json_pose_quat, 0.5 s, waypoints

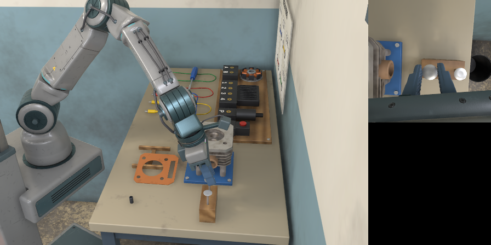R 112 -567 932, 18 -28 -94, -83 -55 0, 25. Base. Camera -614 -989 1619, 70 48 -53, 55 -84 -3
{"arm": {"position": [0.112, -0.567, 0.932], "rotation": [0.080, 0.868, -0.467, 0.149], "gripper": 0.025}, "base": [0.000, 0.000, 0.000]}

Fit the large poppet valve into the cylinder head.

{"arm": {"position": [0.112, -0.568, 0.966], "rotation": [0.080, 0.868, -0.466, 0.148], "gripper": 0.000}}
